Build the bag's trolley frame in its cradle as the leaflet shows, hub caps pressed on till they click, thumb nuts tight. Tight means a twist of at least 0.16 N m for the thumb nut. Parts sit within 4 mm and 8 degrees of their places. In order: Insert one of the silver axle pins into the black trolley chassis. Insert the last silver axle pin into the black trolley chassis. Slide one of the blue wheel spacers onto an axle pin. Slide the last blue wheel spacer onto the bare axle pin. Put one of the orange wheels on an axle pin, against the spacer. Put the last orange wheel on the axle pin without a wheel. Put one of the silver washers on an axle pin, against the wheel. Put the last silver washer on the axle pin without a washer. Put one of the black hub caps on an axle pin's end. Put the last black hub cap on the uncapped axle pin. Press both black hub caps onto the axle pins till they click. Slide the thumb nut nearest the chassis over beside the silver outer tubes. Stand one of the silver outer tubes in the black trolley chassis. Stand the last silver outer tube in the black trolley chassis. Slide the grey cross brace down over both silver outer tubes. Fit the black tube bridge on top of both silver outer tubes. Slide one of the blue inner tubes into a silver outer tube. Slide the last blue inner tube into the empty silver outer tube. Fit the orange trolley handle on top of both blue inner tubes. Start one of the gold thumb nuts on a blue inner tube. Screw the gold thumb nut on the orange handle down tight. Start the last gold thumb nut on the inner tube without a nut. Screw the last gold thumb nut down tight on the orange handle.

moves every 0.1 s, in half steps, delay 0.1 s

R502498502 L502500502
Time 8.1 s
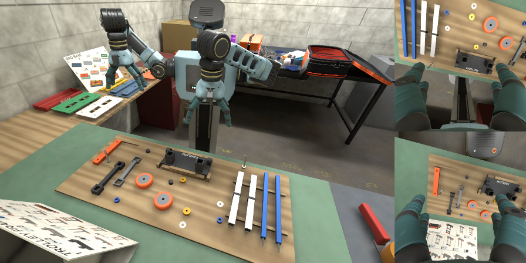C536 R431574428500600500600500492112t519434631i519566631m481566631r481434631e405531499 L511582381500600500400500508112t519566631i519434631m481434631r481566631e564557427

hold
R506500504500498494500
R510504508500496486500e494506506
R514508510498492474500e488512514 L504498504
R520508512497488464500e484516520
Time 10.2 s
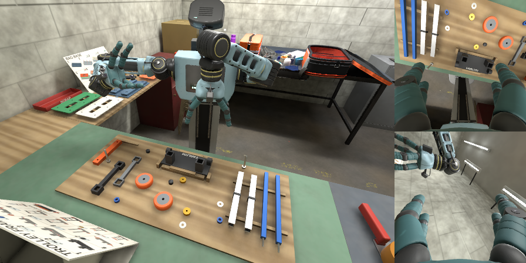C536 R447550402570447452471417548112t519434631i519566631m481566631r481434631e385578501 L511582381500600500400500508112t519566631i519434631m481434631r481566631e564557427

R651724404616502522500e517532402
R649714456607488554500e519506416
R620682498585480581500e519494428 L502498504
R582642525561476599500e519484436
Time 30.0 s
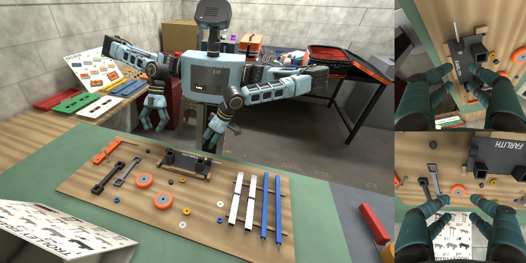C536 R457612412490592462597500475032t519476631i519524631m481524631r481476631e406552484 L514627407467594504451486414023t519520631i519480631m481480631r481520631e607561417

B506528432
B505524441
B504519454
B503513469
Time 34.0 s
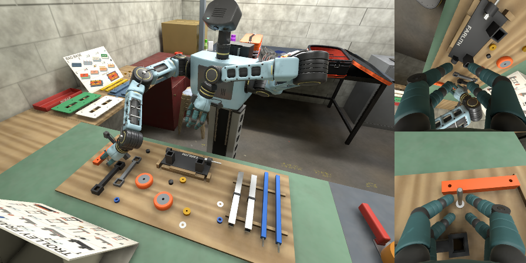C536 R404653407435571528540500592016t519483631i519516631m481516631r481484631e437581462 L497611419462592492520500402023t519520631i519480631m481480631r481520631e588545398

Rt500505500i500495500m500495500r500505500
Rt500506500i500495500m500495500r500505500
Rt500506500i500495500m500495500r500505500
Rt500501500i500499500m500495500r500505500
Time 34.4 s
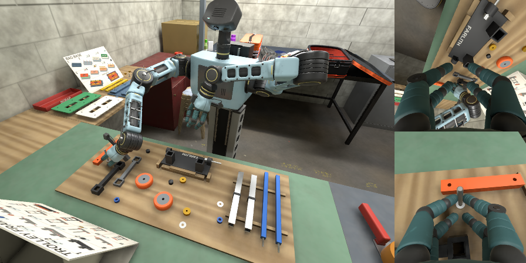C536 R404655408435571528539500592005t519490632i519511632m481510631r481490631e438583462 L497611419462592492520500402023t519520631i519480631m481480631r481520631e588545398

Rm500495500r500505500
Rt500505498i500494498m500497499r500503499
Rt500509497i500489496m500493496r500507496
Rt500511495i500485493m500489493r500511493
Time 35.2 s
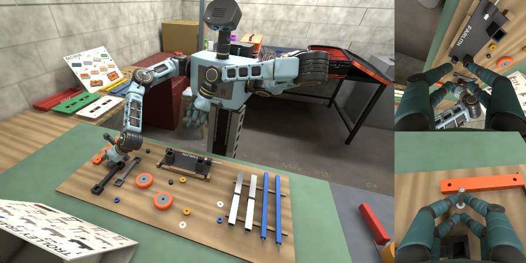C536 R404655407435571528539500592002t519492631i519511632m481505630r481494630e438583462 L497611419462592492520500402023t519520631i519480631m481480631r481520631e588545398

R502466502
R506436502496498496500
R512404502490496486500
R530386506484492472500e453414551
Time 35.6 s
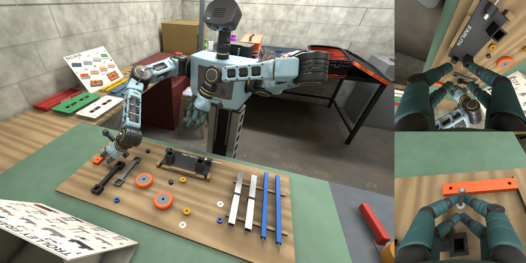C536 R404648407436572527539501592002t519492631i519510632m481505630r481494630e436580463 L497611419462592492520500402023t519520631i519480631m481480631r481520631e588545398

R556382509477488460500
R586400513473484450500
R608426516469482446500
R622454518465482440500
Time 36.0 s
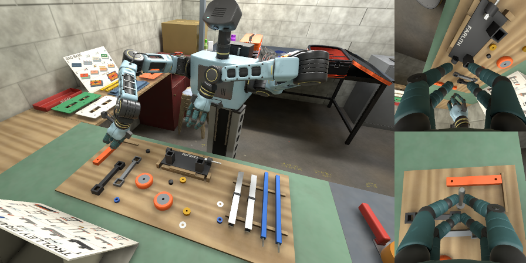C536 R414631408452587511532505595002t519492631i519510632m481505630r481494630e427565473 L497611419462592492520500402023t519520631i519480631m481480631r481520631e588545398

R626476518463480439500
R628490518461480437500e453516581
R628496520461478435500e457528579
R628498520459478435500e461536579
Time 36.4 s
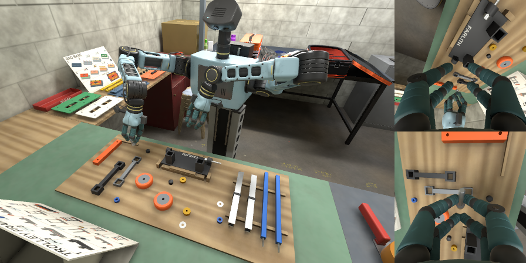C536 R436627410484598487524517596002t519492631i519510632m481505630r481494630e418564487 L497611419462592492520500402023t519520631i519480631m481480631r481520631e588545398

R628498520459478435500e467544572
R630502520457480437500e473546568
R632504520457480439500
R632514520459480443500
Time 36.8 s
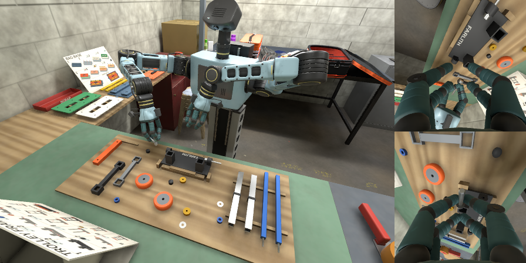C536 R459627413522591464521532592002t519492631i519510632m481505630r481494630e413570500 L497611419462592492520500402023t519520631i519480631m481480631r481520631e588545398

R632532520461482445500
R616558516465484452500
R586584513471488460500
R554594511480490472500
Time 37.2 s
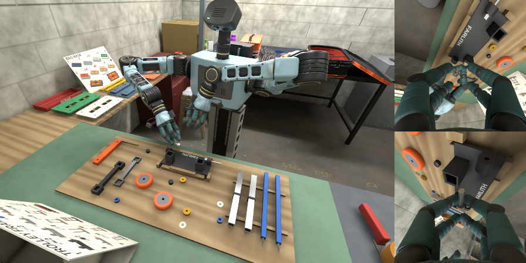C536 R480633415551570450523545586002t519492631i519510632m481505630r481494630e411580505 L497611419462592492520500402023t519520631i519480631m481480631r481520631e588545398

R526588508e506548494
R512562506
R504534504498500498500
hold
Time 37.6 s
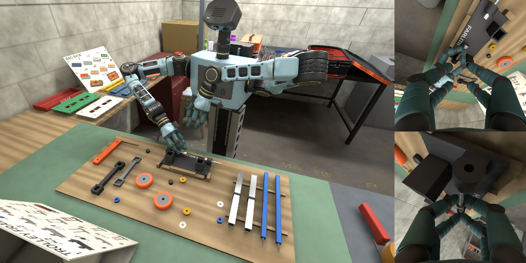C536 R485647416559562448525548584002t519492631i519510632m481505630r481494630e412589505 L497611419462592492520500402023t519520631i519480631m481480631r481520631e588545398

hold
hold
hold
R498502502498498496500
R496502502498498494500
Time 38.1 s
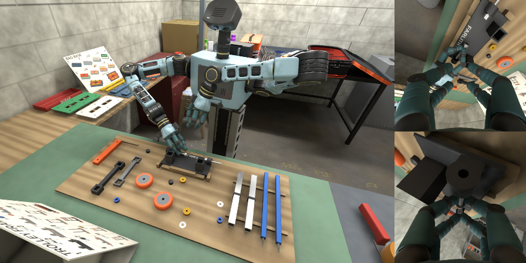C536 R485647416559562447525548584002t519492631i519510632m481505630r481494630e412589505 L497611419462592492520500402023t519520631i519480631m481480631r481520631e588545398

R492502502498498494500
R490500504
R488498506
R488498506
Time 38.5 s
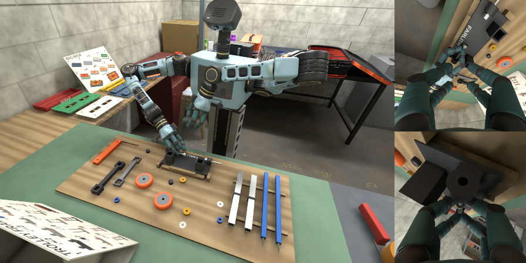C536 R484648416561559447525548584002t519492631i519510632m481505630r481494630e411591506 L497611419462592492520500402023t519520631i519480631m481480631r481520631e588545398

R488498506
R488500506
R488500506
R488500506
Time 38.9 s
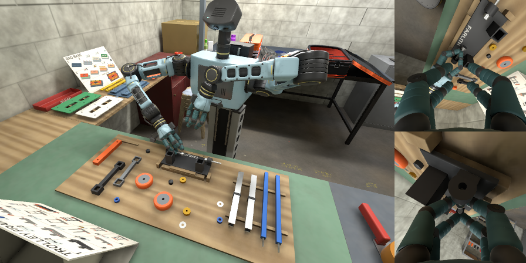C536 R481648417561559447525548584002t519492631i519510632m481505630r481494630e411591509 L497611419462592492520500402023t519520631i519480631m481480631r481520631e588545398

R488498506
R488498506
R492498504
Rt500508497i500484492
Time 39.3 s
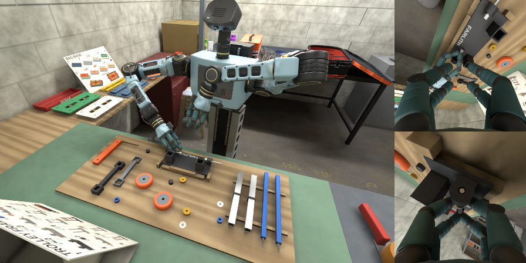C536 R479648418561559447525548584002t519492631i519510632m481505630r481494630e411591511 L497611419462592492520500402023t519520631i519480631m481480631r481520631e588545398

hold
hold
Rt500504499i500492497m500495498r500505498
Rt500501500i500501500m500501500r500501500
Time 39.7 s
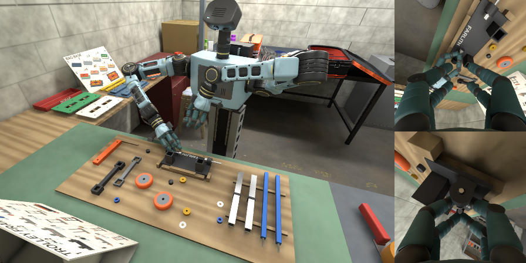C536 R479648418561559447525548584002t519492631i519510631m481506630r481494630e411591511 L497611419462592492520500402023t519520631i519480631m481480631r481520631e588545398

Rt500498500i500503500m500502500r500498500
Rt500496499i500504500m500504500r500496500
Rt500490499i500508499m500509500r500490500
Rm500509500
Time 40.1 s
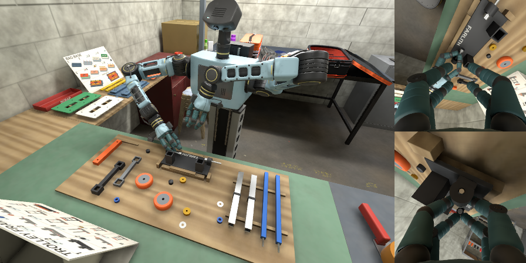C536 R479648418561559447525548584009t519488631i519514632m481509630r481491630e411591511 L497611419462592492520500402023t519520631i519480631m481480631r481520631e588545398

Rt500495500i500504500m500508501r500493501
Ri500502500
Rr500497500
Rr500498500
hold
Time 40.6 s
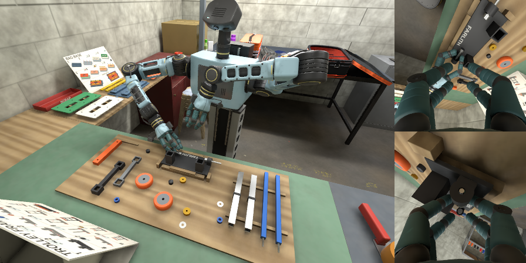C536 R479648418561559447525548584020t519481631i519518631m481518631r481482631e411591511 L497611419462592492520500402023t519520631i519480631m481480631r481520631e588545398

Ri500502501
hold
Ri500503501
Rt500499500i500505501m500502500r500498500 L504500498t500506500i500494500m500494500r500506500
L510508480500500502500t500510500i500490500m500490500r500510500
R504498500i500505501r500499500 L517518456500502504500
R510484500506500502500t500499500i500506501 L529532422500504506500
R522468498514502508500e498466472 L538542393500506508500
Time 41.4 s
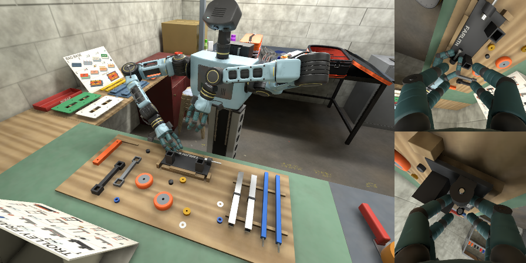C536 R478647418561559447525548584021t519481631i519518631m481520631r481480631e411591511 L498612416461592492520500402040t519528631i519473631m481472631r481528631e591547397

R544464495532508520500i500503500 L546552373500508512500
R562472493548516533500i500499500 L552556361498508514500e586572503
R574488489559522545500i500497500 L554560357496508516500e578570509
R572500489561526549500 L556560353496510518500e562564511
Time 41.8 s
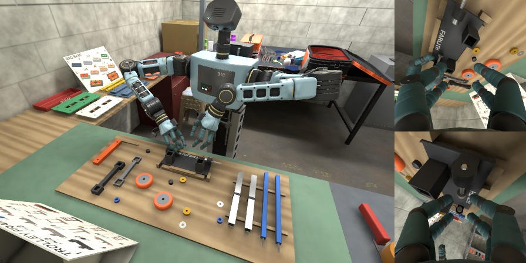C536 R484643418554572456524537590027t519480631i519523632m481520631r481480631e412584502 L504620396455589495515502401043t519530631i519470631m481470631r481530631e604558396

R554520493549522543500 L554560353496510518500
R532532500534516530500 L554560353496510518500
R500530508518508516500 L552560355494508518500
R472516514 L550560357494508516500
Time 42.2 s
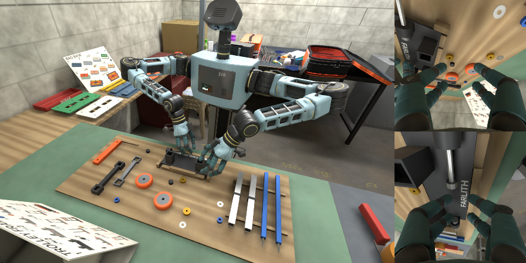C536 R494646416528593476530515594024t519480631i519520632m481520631r481480631e422575478 L513631371446584498508503400043t519530631i519470631m481470631r481530631e613569397

R454504519 L546560363494506514500
R446500521 L540560375494504512500
R448500519 L529558408496502508500
R456498517 L515552440
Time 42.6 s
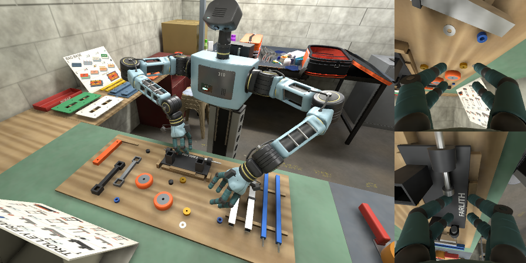C536 R488648418526594478531513594024t519480631i519520632m481520631r481480631e420576481 L521641348439579499503502400043t519530631i519470631m481470631r481530631e612577395

R474482512 L506534472
R486462510500500502500 L500516490
R482444518500500504500e494468520
R466436530502502508500
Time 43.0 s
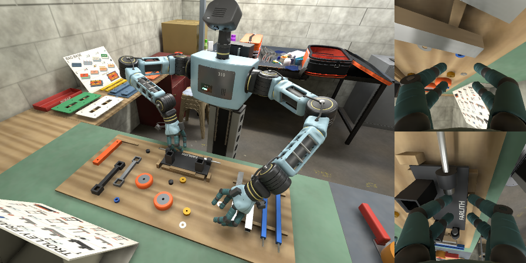C536 R482646420526594478531513594024t519480631i519520632m481520631r481480631e417575486 L523648340437578499503501400043t519530631i519470631m481470631r481530631e608581394

R455448539502502508500
R453466539502502506500
R466484526502500504500
hold
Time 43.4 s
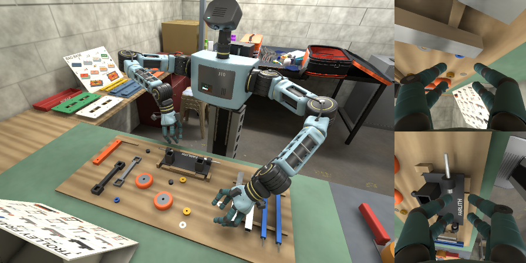C536 R476637426522595479531514594024t519480631i519520632m481520631r481480631e414570494 L523648340437578498503501400043t519530631i519470631m481470631r481530631e608581393

hold
hold
hold
hold
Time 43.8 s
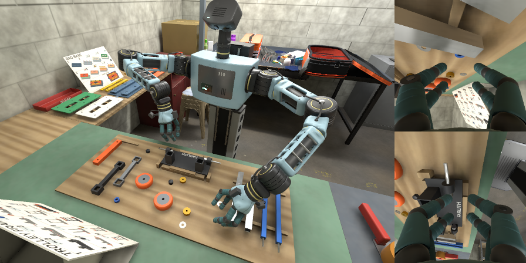C536 R474636427521596479531514594024t519480631i519520632m481520631r481480631e414570496 L523648340437578498503501400043t519530631i519470631m481470631r481530631e607581393

hold
hold
R498500504 L498498504
hold
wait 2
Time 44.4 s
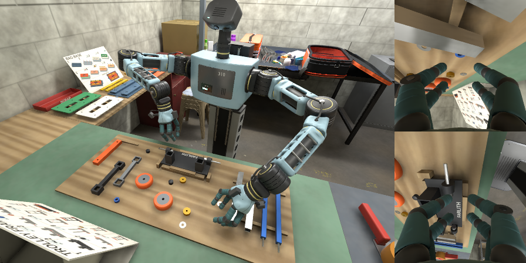C536 R473636427521596479531514594024t519480631i519520632m481520631r481480631e414570497 L522648340437578498503501400043t519530631i519470631m481470631r481530631e607581393

R500498502
L500498502
hold
L498504502t500495500i500505500m500505500r500495500
L496518502498500502500
L494530502t500494500i500505500m500505500r500495500
L494536502t500494500i500505500m500505500r500495500
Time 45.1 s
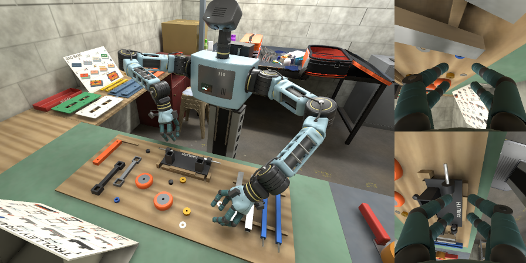C536 R473636427521596479531514594024t519480631i519520632m481520631r481480631e414570497 L522650340437578498503500400035t519526631i519474631m481474631r481526631e607581393

L494532502t500494500i500505500m500505500r500495500
L496524502t500494500i500505500m500505500r500495500
L498514504t500494500i500505500m500505500r500495500
Lt500494500i500505500m500505500r500495500
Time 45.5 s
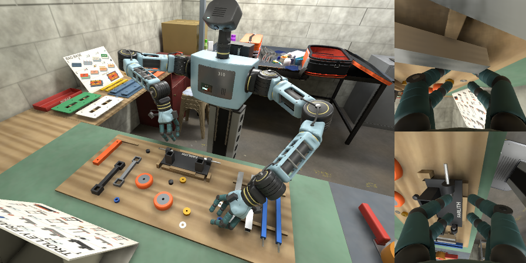C536 R473636427521596479531514594024t519480631i519520632m481520631r481480631e414570497 L521655340437577498503500400022t519518631i519480631m481479631r481521631e605584393

L500502504t500494500i500505500m500505500r500495500
Lt500494500i500505500m500505500r500495500
Lt500499499i500500499m500505500r500495500
Lm500505500r500495500
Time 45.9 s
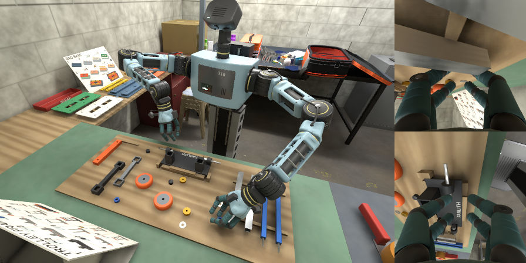C536 R473636427521596479531514594024t519480631i519520632m481520631r481480631e414570497 L521655340437577497503499400015t518514632i519482632m481485631r481515631e605584393

Lm500505500r500495500
L500502502m500505500r500495500
Li500499501m500505500r500495500
Lm500505500r500495500
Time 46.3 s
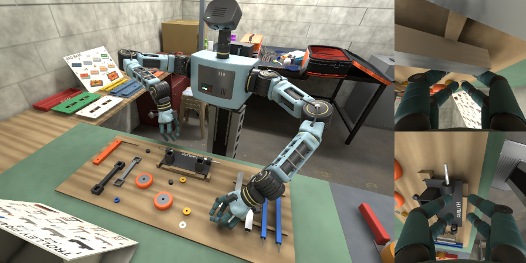C536 R473636427521596479531514594024t519480631i519520632m481520631r481480631e414570497 L521656340437577498503500400016t518514631i519482630m481491631r481509631e605584393

Li500501500m500502499r500498499
Lt500496498i500506498m500505497r500495497
Lt500493497i500510496m500510494r500490494
Lt500492497i500512496m500511494r500489494
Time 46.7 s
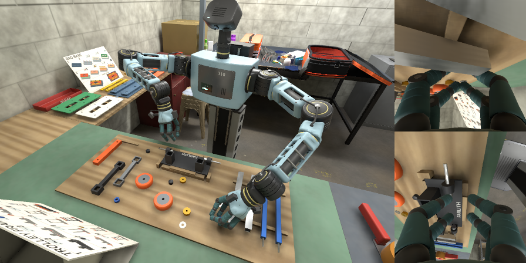C536 R473636427521596479531514594024t519480631i519520632m481520631r481480631e414570497 L521656340437577498503500400015t518514630i519482630m481494630r481506630e605584393

R502500500 L500498502
R516506494502500502500 L502480502502498500500
R534512486502500504500 L504458504506494500500
R562520475504502508500 L508436516520478504500t500496499i500508498m500506497r500494497
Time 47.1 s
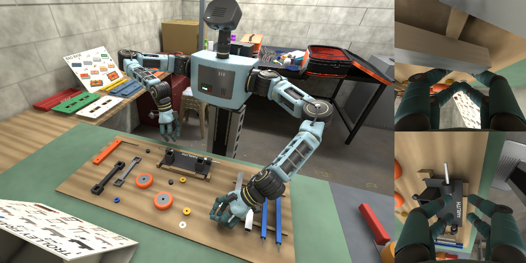C536 R474637426520596480531513594024t519480631i519520632m481520631r481480631e414570496 L521654340437577498504501400014t518513630i519483630m481494630r481506630e605584393

R586528467504502514500e556490391 L512428532536460505500t500498500i500504499m500503499r500497499
R605534456506504520500e584490367 L519436550552444507500i500506498m500504498r500496498
R615540450506502522500e606496362 L525452564562436509500t500496499i500507498m500506498r500494498e554472529
R613540452506502520500e614506376 L527470572566432509500t500494498i500508497m500508497r500493497
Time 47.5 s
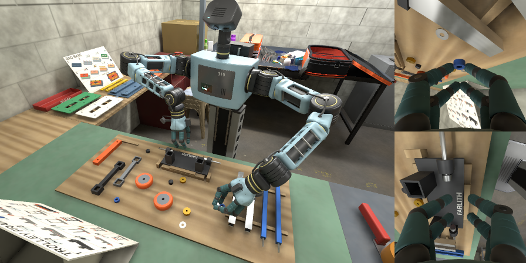C536 R488642420512598484531512594024t519480631i519520632m481520631r481480631e422569479 L523643345435576499527522406015t518514631i519483630m481494630r481506630e611579395

R603538459504502516500 L525482572568432509500i500510497m500509496r500491496
R582534471 L523490572570432507500t500493497i500511496m500510495r500490495
R560528481498502504500 L521494570570434507500m500510495
R534518490 L521498570572434507500t500492497i500512496m500511495r500489495
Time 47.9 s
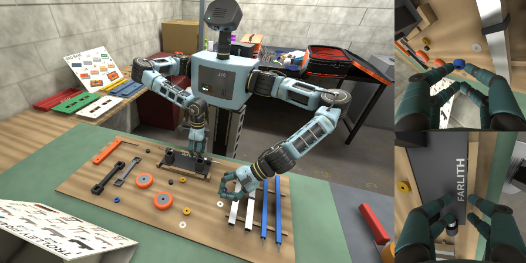C536 R505649413503599487531511594024t519480631i519520632m481520631r481480631e440570460 L528641356431573501557555439014t518513630i519483630m481494630r481506630e621577401

L521498568572436505500
L523500566574436505500
L523500564574438505500
L523500566574438505500
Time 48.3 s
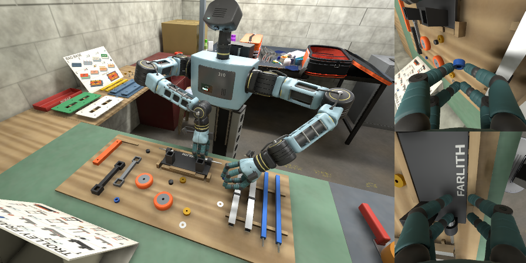C536 R508650412502599486531512594024t519480631i519520632m481520631r481480631e444572458 L531640368428569503569572492014t518513630i519483631m481494630r481506630e629579408

L523498568574438503500
L523500570574440503500
L523502568572442503500e535516550
L519504556558456501500e527508540
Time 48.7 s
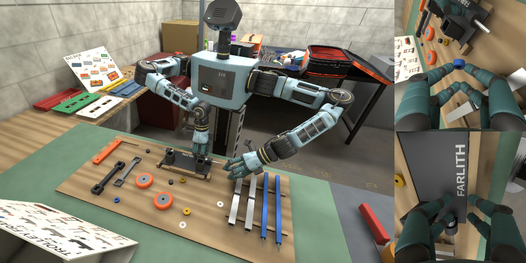C536 R508650412502599486531513594024t519480631i519520632m481520631r481480631e444572458 L535641379425566506560565547014t518513630i519483631m481494630r481506630e636583417

L513504544542468501500e516502528
L508504532530480500500
L506504528524482500500t500494498i500511496m500509496r500491496
L506506526522484500500t500497499i500507498m500505498r500495498e508492510
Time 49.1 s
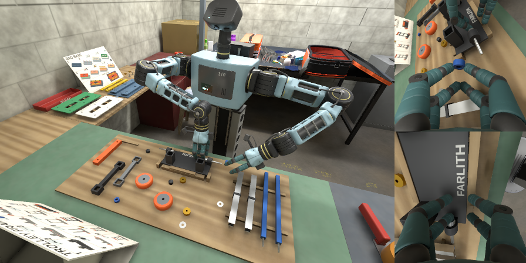C536 R508650412502599486531513594024t519480631i519520632m481520631r481480631e444572458 L538641386423564507548550572014t518513630i519483631m481494630r481506630e640584423

Rr500499500e502500502 L506506528522484502500t500498500i500505499m500504499r500496499e504476506
Re504500500 L506514532524482502500i500505498e500462498
Re504500500 L505530540530478500500m500504498e496460490
L501548548536476499500e490470486
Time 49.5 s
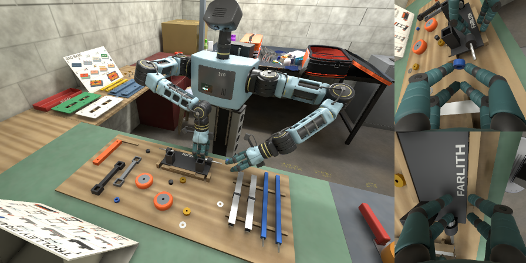C536 R508650412502599486531513594024t519480631i519520632m481520631r481480631e444572458 L539643390422562508539539583015t518514631i519483631m481494631r481506631e641581425

L497558542528480500500e488492480
L492558528516490500500e486514474
L492542514t500495498i500506498m500506497r500494497
Lt500494498i500508498m500507497r500493497
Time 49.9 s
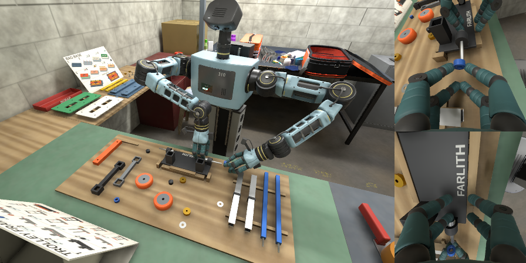C536 R508650412502599486531513594024t519480631i519520632m481520631r481480631e445571458 L538653396421561509531526592015t518514631i519483630m481494630r481506631e639579421

L498508504t500495498i500506498m500506497r500494497
Rr500500501 Lt500497499i500505499m500504498r500496498
L500500504
hold
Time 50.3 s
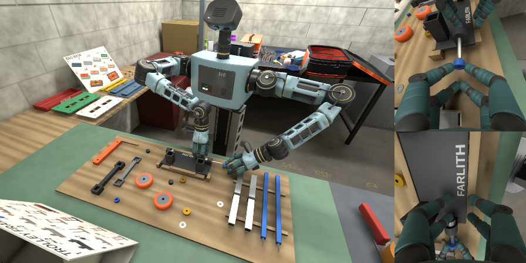C536 R508650412502599486531513594024t519480631i519520632m481520631r481480631e444571458 L538654396421561509531526592015t518513631i519482631m481493630r481506630e639580421

L500498502i500506498
hold
Re504502500 Le496490494
L500498502500498500500
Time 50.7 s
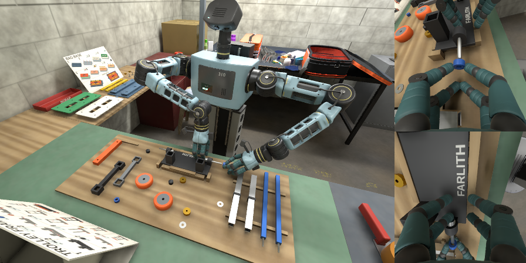C536 R508650412502599486531513594024t519480631i519520632m481520631r481480632e444571458 L538654396421561509531526592015t518513631i519483631m481493630r481506630e639579421

Rr500500499e502502500 Le492482488
hold
Re500502500 Le490482486
Le490480486
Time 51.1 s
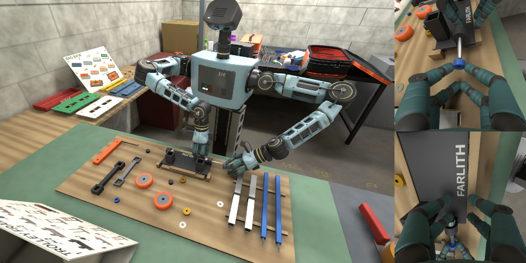C536 R508650412502599486531513594024t519480631i519520632m481520631r481480631e444572458 L538654396421561509530526592015t518513631i519483631m481493630r481506630e638577419

Le488476484
Le486482484
Le486478484
Le486476484
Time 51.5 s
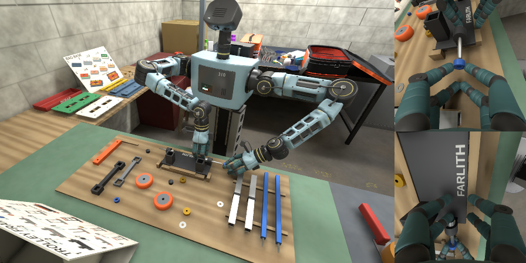C536 R508650412502599486531513594024t519480631i519520632m481520631r481480631e444572458 L538654396421561509530526592015t518513631i519483631m481493630r481506630e636573417

Le480472480
Le480470480
Le478472480
Le476474480
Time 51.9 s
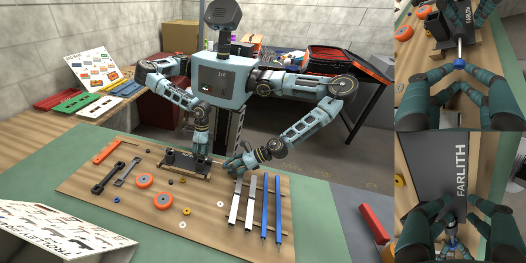C536 R508650412502599486531513594024t519480631i519520632m481520631r481480631e444572458 L538654396421561509530526592015t518513631i519483631m481493630r481506630e633569414

L498500504500500502500
L496500506500500504500
L494500506
L492498506500498502500
